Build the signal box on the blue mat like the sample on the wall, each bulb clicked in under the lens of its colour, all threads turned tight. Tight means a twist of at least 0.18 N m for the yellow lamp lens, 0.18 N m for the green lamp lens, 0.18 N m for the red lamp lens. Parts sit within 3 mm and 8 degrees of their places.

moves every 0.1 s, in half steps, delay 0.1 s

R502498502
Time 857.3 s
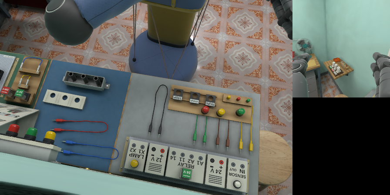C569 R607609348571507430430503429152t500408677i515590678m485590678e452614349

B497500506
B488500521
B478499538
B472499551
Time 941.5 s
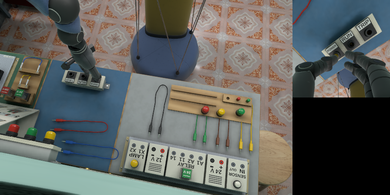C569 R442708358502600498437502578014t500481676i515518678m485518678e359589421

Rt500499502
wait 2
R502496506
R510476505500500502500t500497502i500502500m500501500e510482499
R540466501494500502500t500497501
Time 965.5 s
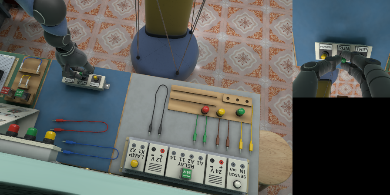C569 R432707357501600500402501518000t500489676i515510678m485509678e357587427

R502500504
R504502506
R504506506500502500500
R502510504
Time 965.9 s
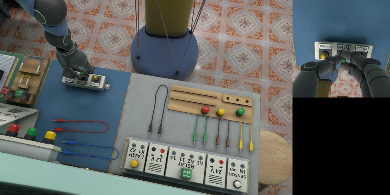C569 R432708357501600500402501518000t500489676i515510678m485509678e356587427

R502514502
R502512502
R502506502
hold
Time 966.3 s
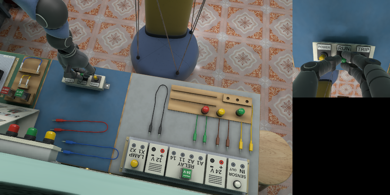C569 R432711357501600500402501519000t500489676i515510678m485509678e356589426

hold
hold
hold
Rt500501499i500499499m500499500
Rt500497500i500503500m500503500
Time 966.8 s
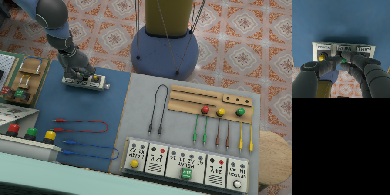C569 R432711357501600500402501519000t500489676i515510678m485509678e356589426

Rt500493500i500507500m500508500
Rt500492500i500508500m500509500
Ri500507500m500508500
hold
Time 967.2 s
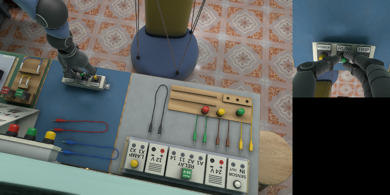C569 R432711357501600500402501519013t500482676i515517678m485517678e356589426

Ri500501500m500501500
hold
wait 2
R498484502
R492472503
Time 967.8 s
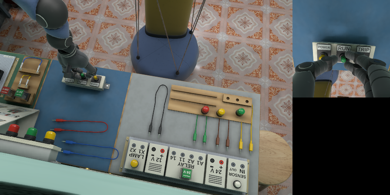C569 R432711357501600500402501519015t500481676i515518678m485518678e356589426

R480472506
R473480510e486500527
R479492508
R488500503
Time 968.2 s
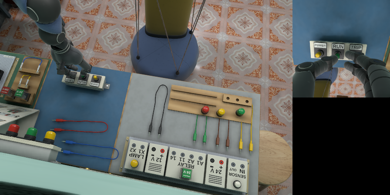C569 R427706358501600499402501519015t500481676i515518678m485518678e354588431

R496510502500500502500
R500512502
R502516504
R500520504
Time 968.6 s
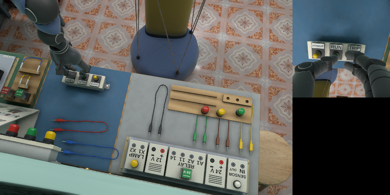C569 R426708358501600499402501519016t500480676i515518678m485518678e353589432

Rt500500501
hold
Rt500500502
hold
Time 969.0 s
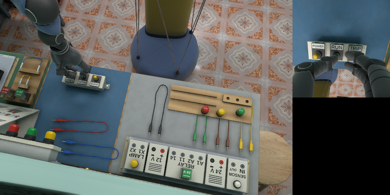C569 R426709358502600499402502519015t500481675i515518678m485518678e353589432

R498510504t500500502
R500494504t500500502
R510478501498500504500t500494502i500505500m500505500
R542468497490496505500t500488501i500510500m500510500
R575462490480490504500t500489500e526470478
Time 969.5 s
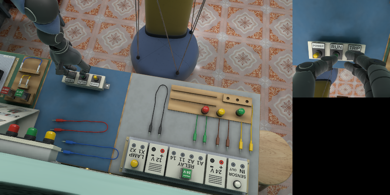C569 R427707358501600499402501519017t500479678i515519678m485519678e353589432

R599468486476488504500t500494499e533466465
R607476485474488504500t500499499e540470453
R609484483476488504500e548472442
R609488483478488502500e555476435
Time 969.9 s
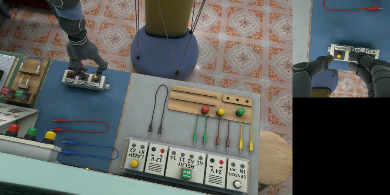C569 R445701355498599483401500512036t500469677i515528678m485528678e361581424

R607492483482486501500e561478433
R609496481486486499500e569482428
R609502481492486499500e571486428
R609506479494488496500e572494428
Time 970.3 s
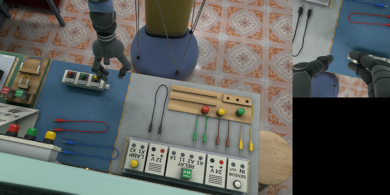C569 R468699351499595470400499502036t500470677i515528678m485528678e377574408

R607510479498488496500e571500432
R609512481500486496500e573506434
R607510479500486496500e573508438
R607510481498486496500e574510442
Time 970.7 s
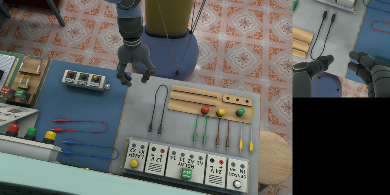C569 R491702346503595469400501493036t500470677i515528678m485528678e395571392

R609510479498486496500e576514444
R607512481500486496500e576518448
R607512479500488496500e574518450
R607512479498488496500e576520452
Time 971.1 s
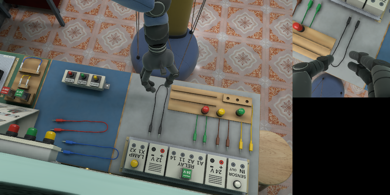C569 R514704342507595469401502483036t500470677i515528678m485528678e414572379

R609512479498486496500e577522456
R607510481498486496500e577520462
R605512482498486498500
R599510482498488498500
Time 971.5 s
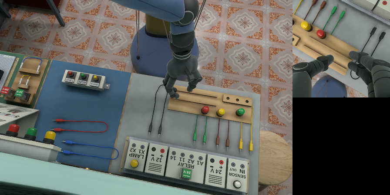C569 R540708337512594469404504473036t500470677i515528678m485528678e437576368

R579506486498492496500
R556504492498494496500
R528502496498496498500
hold
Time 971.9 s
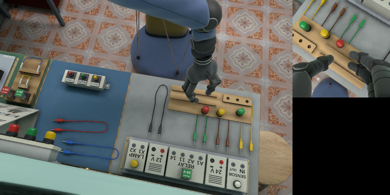C569 R554710334515594469406504467036t500470677i515528678m485528678e446579365

R502498502
hold
hold
hold
R507506487
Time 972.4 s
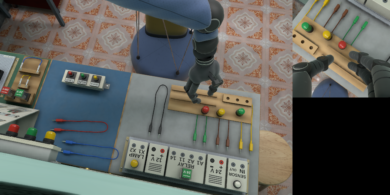C569 R555710333516594469406505467036t500470677i515528678m485528678e446579364

R514516473
R517524461e513528485
R519528458500500498500e513528485
R516528469
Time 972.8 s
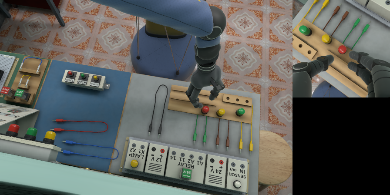C569 R557714327516594469406505467036t500470677i515528678m485528678e449584362

R511526483
R506526494
R504522496
R504514498
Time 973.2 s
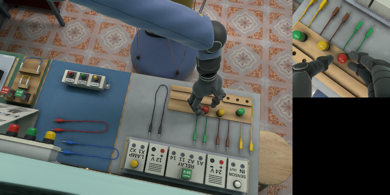C569 R559719323516594469406505467036t500470677i515528678m485528678e451587360

hold
hold
hold
Rt500506500i500495500m500496501
hold
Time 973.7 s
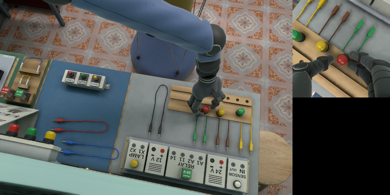C569 R559721323516594469406505467036t500470677i515528678m485528678e451589360

Rt500506500i500495500m500496500
Rt500506500i500495500m500494500
Rt500506500i500495500m500494500
Rt500506500i500495500m500495500
